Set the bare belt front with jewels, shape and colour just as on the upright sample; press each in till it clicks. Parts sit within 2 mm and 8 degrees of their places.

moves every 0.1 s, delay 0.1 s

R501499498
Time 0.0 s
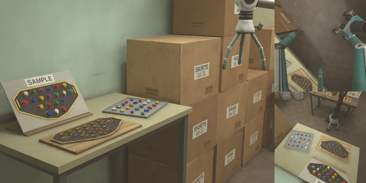C513 R617563648500600500485500401175t500404700i583548700m417548700e704504657

B502499500
B507496500
B515492500
B523488500
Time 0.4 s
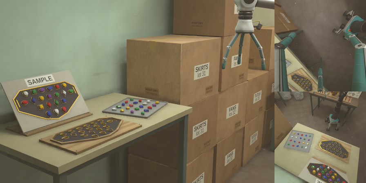C513 R615562649500600500486500401175t500404700i583548700m417548700e703504658

R498500502 B530484500
B536481500
B542478500
B547476500
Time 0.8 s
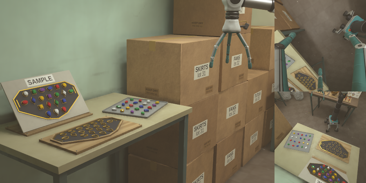C513 R602563659500600500486500401175t500404700i583548700m417548700e692504666

B552473500
B556471500
B559470500
B560469500
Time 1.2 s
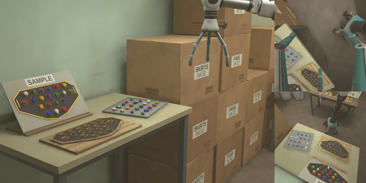C513 R580563675500600500486500401175t500404700i583548700m417548700e671504681

B561468500
B562468500
B561469499
B559470500
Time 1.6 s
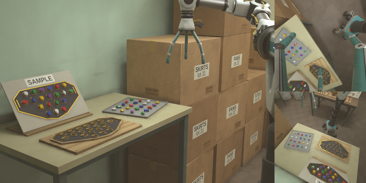C513 R556563693500600500485500401175t500404700i583548700m417548700e646504699

B556471500
B552472500
B548475500
B543478500
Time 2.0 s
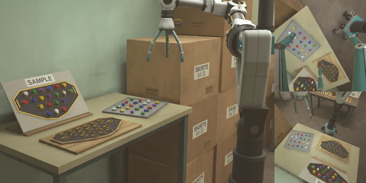C513 R533563709500600500485500401175t500404700i583548700m417548700e624504715

B537481500
B530484500
B524488500
B517491500
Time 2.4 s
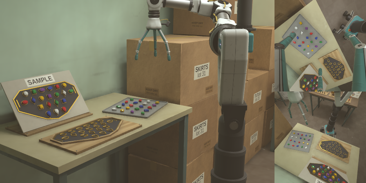C513 R519563719500600500485500401175t500404700i583548700m417548700e608504726

B509495500
hold
hold
hold
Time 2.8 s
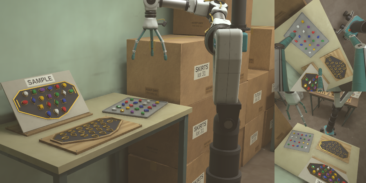C513 R516563721500600500485500401175t500404700i583548700m417548700e604503729

hold
hold
hold
hold
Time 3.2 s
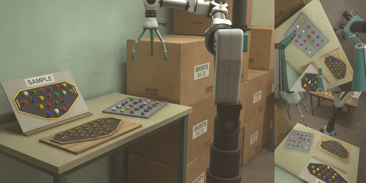C513 R516563721500600500485500401175t500404700i583548700m417548700e604504729

hold
hold
R499502493497497501500
R497507486493493502500
R494512477489487503500
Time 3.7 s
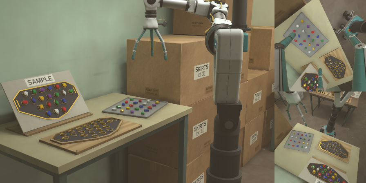C513 R516563720500600498487498401175t500404700i583548700m417548700e604504729

R492515470485483505500
R489517461481479507500
R486518453477476510500
R483517448475475514500
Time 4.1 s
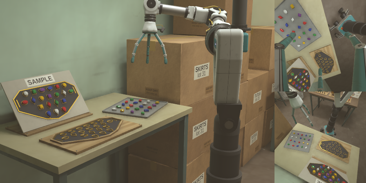C513 R513569709496598480507481402175t500404700i583548700m417548700e603513731

R481513445474475517500
R480508444473477520500
R478504444473478522500
R475499445474481525500
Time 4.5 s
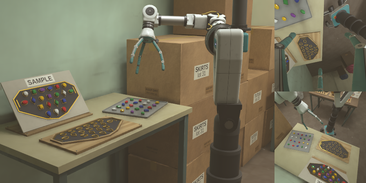C513 R506573689488586451539458418175t500404700i583548700m417548700e603519733

R473494448474485527500
R471488451476489529500
R469484456478494530500
R466480462480499531500
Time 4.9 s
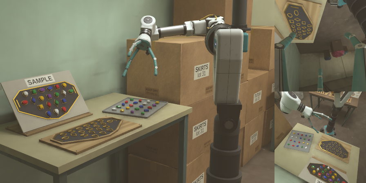C513 R496569671477563426566454440175t500404700i583548700m417548700e603523733

R464477470483505531500
R463474482486512530500
R463471494490519527500
R465470509493525523500
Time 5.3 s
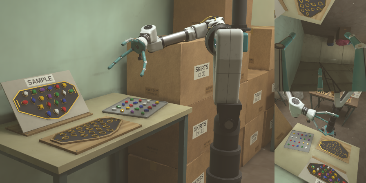C513 R483560661455536418576468444175t500404700i583548700m417548700e604524733

R468470522495529519500
R472473535497531515500
R476476544498531511500
R480481548499530507500
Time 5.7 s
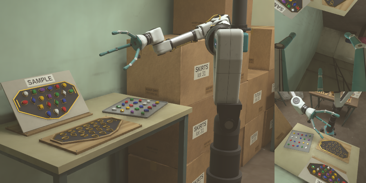C513 R470549670426520435562480424175t500404700i583548700m417548700e611522731

R483484550499528505500
R487489550500526502500
R490493550500525501500
R492498558501526498500
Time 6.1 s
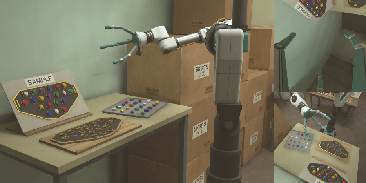C513 R463545689409515461537482409175t500404700i583548700m417548700e618527730

R493503570501529496500e509529496
R496511580502531492500e505513498
R500518585503531488500e503502499
R506526584504530484500
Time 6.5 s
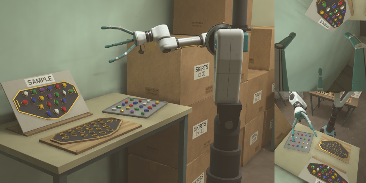C513 R460548714403521491505482402175t500404700i583548700m417548700e621536729

R512533581504528480500
R519540575504524476500
R525545569504521472500
R532549560503517469500e489492504
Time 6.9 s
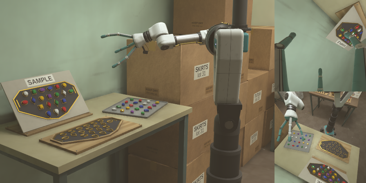C513 R465561743412542520473489404175t500404700i583548700m417548700e620534729

R537551551502514465500
R542551538499509463500
R545550525497504461500
R548546512494499460500
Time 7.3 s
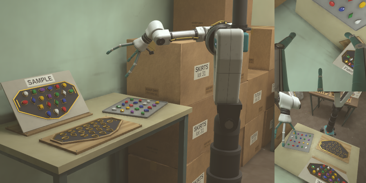C513 R478580761437571532458504409175t500404700i583548700m417548700e616531731

R549540500491495461500
R547532490488491463500
R544524482486488466500
R538516477485487471500
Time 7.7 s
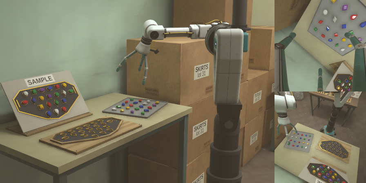C513 R496595761471593521467511406175t500404700i583548700m417548700e609530732

R532510477486488476500
R524504479488490482500
R518501483491492487500
R512499488494494492500
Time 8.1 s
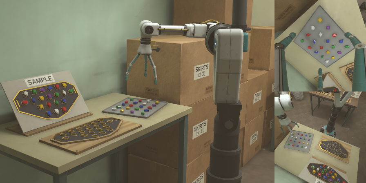C513 R508599753495600504482503402175t500404700i583548700m417548700e603530733

hold
hold
hold
hold
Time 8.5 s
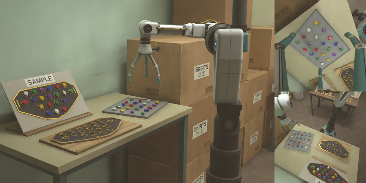C513 R510599751500600500486500401175t500404700i583548700m417548700e601530734

hold
hold
R501498498
R502498498
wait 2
R501498498
hold
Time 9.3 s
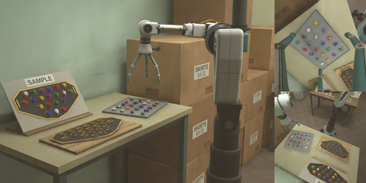C513 R510599750500600500486500401175t500404700i583548700m417548700e601530734

hold
R498501501500501500500t500504500i497498500m503498500
R494505504500502500500t500509500i492495500m508495500
R490509506500503500500t500512500i490494500m510494500
R486512508500503500500t500511500i490495500m510495500
R484514511500504500500t500511500i490495500m510495500
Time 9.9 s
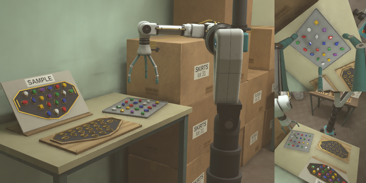C513 R509601752500600500484500401161t500413700i575543700m425543700e599531734

R481517512501504500500t500511500i490495500m510495500
R480518513501504500500t500511500i491494500m509494500
R479519513501504500500t500511500i491494500m509494500
R480519514500504501500t500511500i490494500m510494500
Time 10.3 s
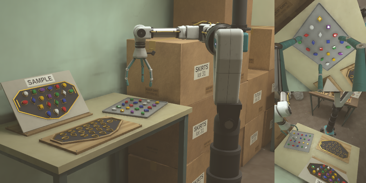C513 R502606756501600500480500402132t500428700i563537700m437537700e592532734

R480519514500504501500t500511500i490495500m510495500
R480519514501504501500t500511500i490494500m510494500
R480518514501504500500t500511500i490494500m510494500
R480519513501503500500t500512500i490494500m510494500
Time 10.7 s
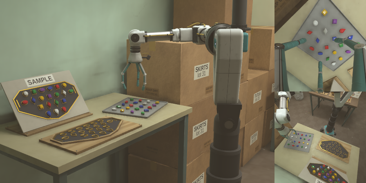C513 R496613761500600499475499403103t500442700i551529700m449529700e584534734

R480520512501503500500t500512500i490494500m510494500e471506496
R482522512501504500500t500512500i490494500m510494500e470506496
R483522511501504501500t500512500i490494500m510494500
R486521509500504501500t500512500i489494500m511494500
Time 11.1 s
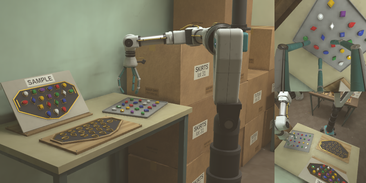C513 R489620766501600500471500404073t500458700i538522700m462522700e575536733

R489519507500504501500t500513500i489494500m511494500
R494516504t500511500i489494500m511494500
R497513501501503500500t500506500i495497500m505497500
R499508500t500503500i495497500m505497500
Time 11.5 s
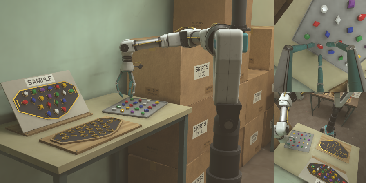C513 R484628769500600499467499406042t500474700i524514700m476514700e569538732

Rt500506498i493496498m507496498
R501500499t500501500i498499500m502499500
hold
hold
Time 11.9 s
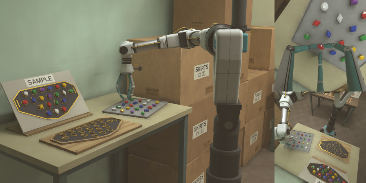C513 R484630769500600500466500406027t500480699i517510699m482510699e567539732

hold
R500506499500501500500
R500513499500502500500
R500517498
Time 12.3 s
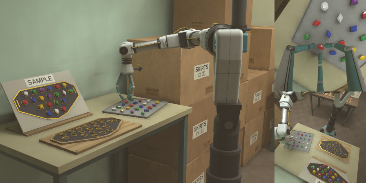C513 R484631769500600500465500406032t500478700i520511700m480511700e567539732

R501515498
hold
hold
R501500499
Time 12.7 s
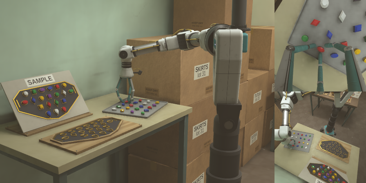C513 R484636769501600500464500407032t500478700i520511700m480511700e566541731

hold
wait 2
Rt500506500i495497500m505497500
Rt500512500i490494500m510494500
Rt500504499i495497499m505497499
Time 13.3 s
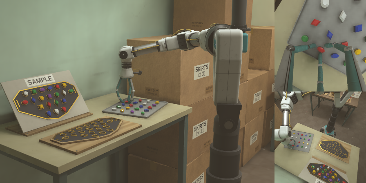C513 R484636769500600500464500407030t500479700i519511700m481511700e566541731

Rt500507498i490494497m510494497
Rt500506497i491495496m509495496
Rt500508498
Rt500506498m509496497
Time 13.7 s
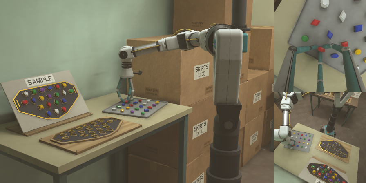C513 R484636769500600500464500407016t500486699i513507699m487507699e566541731

hold
Ri491496497
hold
hold
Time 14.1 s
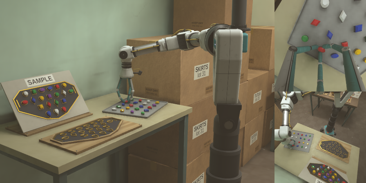C513 R484636769500600500464500407016t500486699i513507699m487507699e566541731

hold
R501485498
R499472495
R494465482500502501500
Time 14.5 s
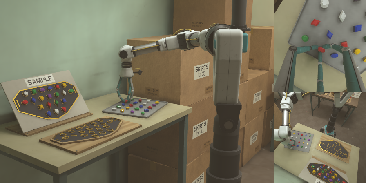C513 R484634769500600500464500407016t500487699i513507699m487507699e566541731

R488467465500503500500
R480477445500504500500
R474486430500504500500e489497497
R470494422500505500500e482500495
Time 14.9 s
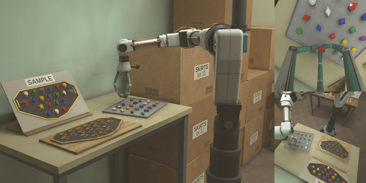C513 R479625757500600500461500408016t500487699i513507699m487507699e568539732

R470496419500505500500e477501494
R470498418499505500500e471504492
R469498419499505500500e469504490
R469498419499504500500
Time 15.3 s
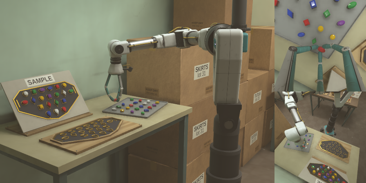C513 R468624731500600500456500410016t500487699i513507699m487507699e562539730

R469499418500504500500
R469498418500504500500
R469499418499505500500
R470498419499505500500e453506474
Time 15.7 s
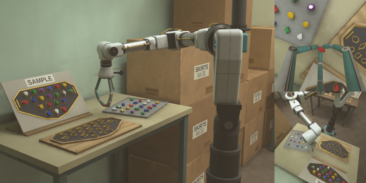C513 R458624705500600500451500413016t500487699i513507699m487507699e549541726

R469499419499505500500e453504471
R469498418500504501500
R469498418500504501500
R469498418500504501500
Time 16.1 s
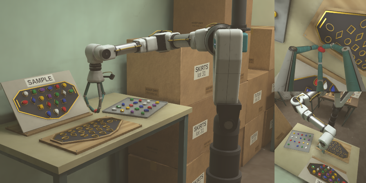C513 R447625679500600500447500415016t500487699i513507699m487507699e533542716

R469498419500505500500e453506454
R470499419500505500500e453504449
R469498419500505500500e455503445
R469499418500505501500e457503440
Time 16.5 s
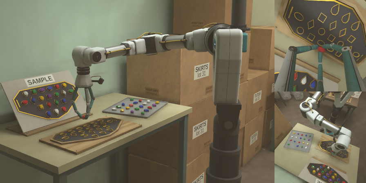C513 R436624653500600500442500418016t500487699i513507699m487507699e517544701

R470499419500504501500e461504437
R473503426500504501500e466504438
R477507437500504501500t500504499m510496497
R484513454499504501500
